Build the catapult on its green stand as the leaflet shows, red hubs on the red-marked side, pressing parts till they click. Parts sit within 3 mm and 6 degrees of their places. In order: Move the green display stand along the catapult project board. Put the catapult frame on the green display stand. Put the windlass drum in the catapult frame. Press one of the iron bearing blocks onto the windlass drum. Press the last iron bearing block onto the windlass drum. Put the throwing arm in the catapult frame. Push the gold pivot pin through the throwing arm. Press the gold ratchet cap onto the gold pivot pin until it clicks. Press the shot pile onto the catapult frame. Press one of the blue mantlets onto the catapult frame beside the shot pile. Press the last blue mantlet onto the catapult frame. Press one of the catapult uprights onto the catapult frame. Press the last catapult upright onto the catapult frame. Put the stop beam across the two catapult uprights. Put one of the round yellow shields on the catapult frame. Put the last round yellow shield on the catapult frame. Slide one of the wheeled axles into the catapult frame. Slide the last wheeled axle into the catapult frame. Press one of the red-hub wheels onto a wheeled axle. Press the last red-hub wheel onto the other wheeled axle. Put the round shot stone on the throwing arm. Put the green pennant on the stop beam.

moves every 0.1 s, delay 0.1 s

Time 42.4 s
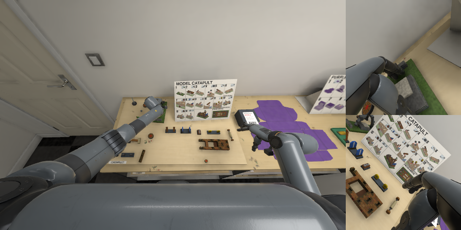C556 R595646314500600500473500596096t517487622i529606623m506607625r482607621e587602205 L467683394501600501493501400096t517513622i529398625m506396625r487459566e438603290 E500556

L500495500t500496501i500501500m500502500
L500483500i500501500e486501498
L499477500
L499482500
L500490500
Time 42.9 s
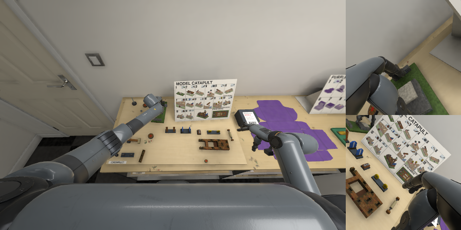C556 R595646314500600500473500596096t517487622i529606623m506607625r482607621e587602205 L467677394500600502493502400093t517509623i528402626m506397625r487459566e433604289 E500556

hold
L500499500
hold
hold
L500507497
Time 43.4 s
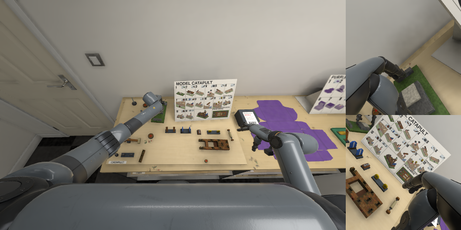C556 R595646314500600500473500596096t517487622i529606623m506607625r482607621e587602205 L467674394500600501493501400092t517509623i528403626m506397625r487459566e432604289 E500556

L500514496
L500515496
L500512498
L500510499
L500507500
